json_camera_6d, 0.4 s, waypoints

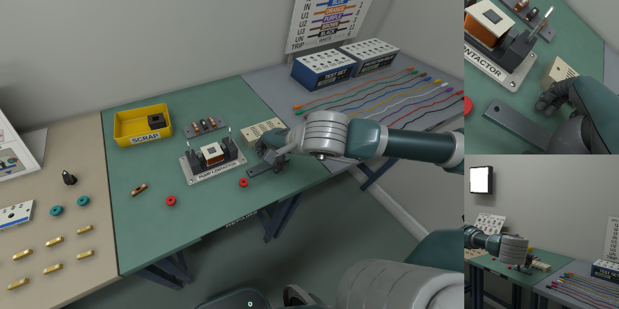R 106 18 566, 0 62 79, -46 -70 55, 52, tips 15 13 125, 24 81 125, 7 80 125, -10 40 66, -21 39 60. Base. Camera 483, 0 -62 -78
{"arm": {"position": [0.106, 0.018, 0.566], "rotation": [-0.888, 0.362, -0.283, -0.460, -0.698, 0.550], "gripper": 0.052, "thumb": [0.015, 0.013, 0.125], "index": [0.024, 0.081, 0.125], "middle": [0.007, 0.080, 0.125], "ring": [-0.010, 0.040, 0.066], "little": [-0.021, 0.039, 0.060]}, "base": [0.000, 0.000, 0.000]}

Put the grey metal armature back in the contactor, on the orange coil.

{"arm": {"position": [0.106, 0.027, 0.576], "rotation": [-0.888, 0.362, -0.284, -0.460, -0.697, 0.550], "gripper": 0.042, "thumb": [0.015, 0.021, 0.124], "index": [0.024, 0.076, 0.125], "middle": [0.007, 0.075, 0.125], "ring": [-0.010, 0.040, 0.066], "little": [-0.021, 0.039, 0.060]}, "base": [0.000, 0.000, 0.000]}
